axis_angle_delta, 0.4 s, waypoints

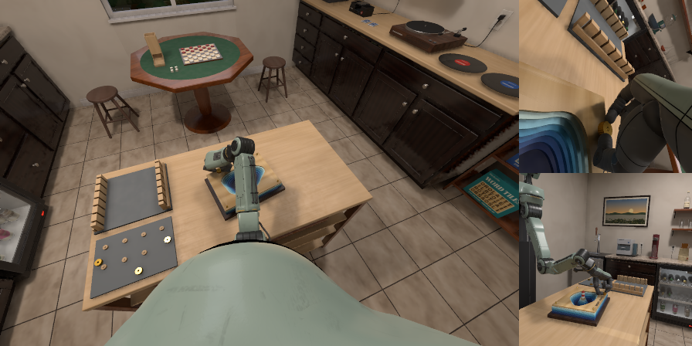R 680 95 62, 33 -2 -94, 17 98 4, 7, tips 20 37 128, 24 74 130, 8 52 78, -14 50 70. Base. Camera 103 -11 796, 59 -9 -80, -15 -99 0

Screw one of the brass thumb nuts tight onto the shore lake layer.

position: 0.0 -0.1 0.0; rotation: 0.59 -0.15 -0.79 0.9; gripper: 0.0; thumb: 0.5 2.1 -1.1; index: 0.4 -1.9 -1.0; middle: 0.0 0.1 -0.2; ring: 0.0 0.1 -0.2
base: 0.0 0.0 0.0
